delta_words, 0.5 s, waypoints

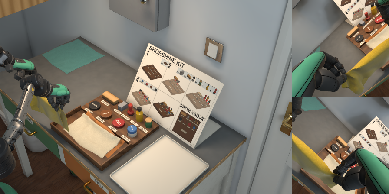R -340 991 1111, 1 100 0, 57 -1 82, 0, tips 15 34 125, 24 48 125, 7 49 126, -10 43 56, -22 42 51. L -484 980 1240, 0 100 0, -79 0 -61, 0, tips 20 -45 122, 23 -59 124, 6 -45 124, -10 -43 56, -22 -42 50. Base. Camera 1172, 0 65 76, 100 -1 0

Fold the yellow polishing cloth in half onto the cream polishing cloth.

R right 1 near 1 tipaway 0t503530488i495487494m497486492r500500500l501499501 L right 1 near 1 cw 1t498483491i499508498m499509494r500500500l501501501 B503385503
